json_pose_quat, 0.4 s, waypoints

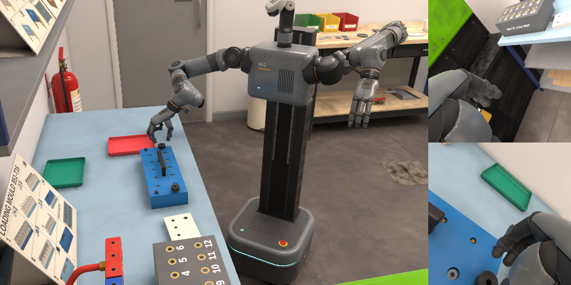R 526 -356 108, 1 0 -100, 66 -75 1, 40, tips 17 18 124, 26 75 125, 6 75 125, -13 40 67. L 424 404 331, -1 0 -100, -100 -7 1, 96, tips 17 13 122, 29 -106 123, 6 -107 125, -18 -107 121. Base. Camera 1854 581 928, -79 -41 -46, -46 89 1
{"right": {"position": [0.526, -0.356, 0.108], "rotation": [0.003, 0.937, 0.350, 0.004], "gripper": 0.040, "thumb": [0.017, 0.018, 0.124], "index": [0.026, 0.075, 0.125], "middle": [0.006, 0.075, 0.125], "ring": [-0.013, 0.040, 0.067]}, "left": {"position": [0.424, 0.404, 0.331], "rotation": [0.002, 0.732, -0.681, -0.002], "gripper": 0.096, "thumb": [0.017, 0.013, 0.122], "index": [0.029, -0.106, 0.123], "middle": [0.006, -0.107, 0.125], "ring": [-0.018, -0.107, 0.121]}, "base": [0.000, 0.000, 0.000]}

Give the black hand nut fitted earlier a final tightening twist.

{"right": {"position": [0.641, -0.281, 0.147], "rotation": [0.005, 0.851, 0.525, 0.003], "index": [0.026, 0.076, 0.125], "middle": [0.006, 0.076, 0.125]}, "left": {"position": [0.424, 0.404, 0.330]}}
